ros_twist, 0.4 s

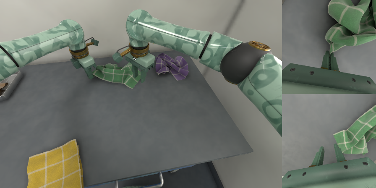R 550 7 938, 0 1 -100, 68 73 0, 33. L 607 244 891, 0 1 -100, -70 -71 0, 2. Base. Head 0 52. Camera 159 0 1323, 61 0 -79, 0 -100 0

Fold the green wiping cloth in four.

right_twist: {linear: {x: 0.040, y: 0.089, z: -0.067}, angular: {x: -0.01, y: -0.01, z: 0.18}}
right_gripper: {position: 0.033}
left_twist: {linear: {x: 0.000, y: 0.000, z: 0.000}, angular: {x: 0.00, y: 0.00, z: 0.00}}
left_gripper: {position: 0.000}
cmd_vel: {linear: {x: 0.000, y: 0.000}, angular: {z: 0.000}}
head: {pan: 0.00, tilt: 0.00}
